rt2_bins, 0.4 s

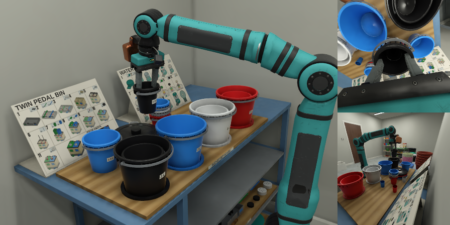R 556 114 338, 18 -5 -98, 26 97 0, 55. Camera -248 1043 722, 56 -74 -37, -80 -59 -4

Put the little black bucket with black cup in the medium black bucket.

0 97 179 117 128 129 120 119
